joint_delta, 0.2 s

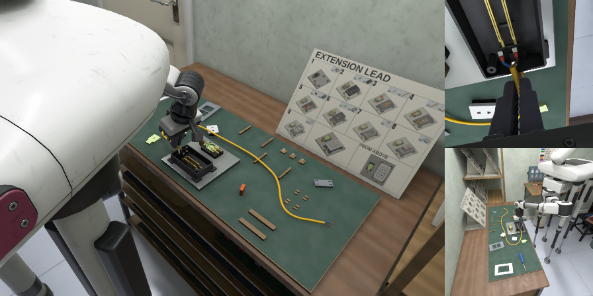R joints -61 109 92 139 -90 -90 -145, 578 20 67, 12 30 -95, -93 38 1, 4. Torso joints 554. Base. Camera -12 -348 636, 71 26 -65, 37 -93 2

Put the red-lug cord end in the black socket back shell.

R498495507498505503504496 B500500500
